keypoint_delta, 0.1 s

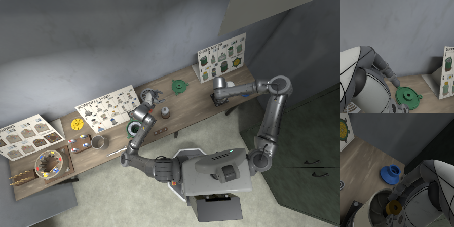R 402 1255 548, 1 100 1, 97 -1 24, 22, tips 15 30 134, 27 67 136, 6 67 136, -11 47 60. L -67 1147 453, 73 64 24, 32 0 -95, 21, tips 14 -25 134, 17 -77 135, 7 -47 80, -11 -44 71. Base. Camera 1436, -1 96 28, 100 1 0

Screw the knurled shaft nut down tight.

R499501500496500499505500502t500499500i500500500m500500499r500500500 L500500500499500505501500496t500500500i500501500m500500500r500500500 B500500500
